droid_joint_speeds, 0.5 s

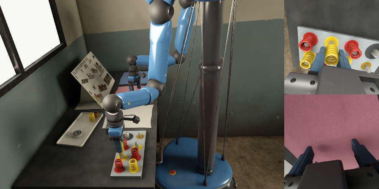R joints -36 4 97 0 -101 36, 390 10 830, 0 0 -100, 0 -100 0, 94. L joints 80 7 103 0 -110 -58, 147 603 885, 0 0 -100, 37 -93 0, 31. Torso joints 725. Base. Camera -333 1206 1545, 43 -77 -48, -89 -44 -9

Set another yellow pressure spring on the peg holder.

[0.00, 0.00, 0.00, 0.00, 0.00, 0.00, 0.00, 0.00, -0.01, -0.07, 0.00, 0.08, 0.00, 0.73, 0.000, 0.000, 0.000, 0.000]
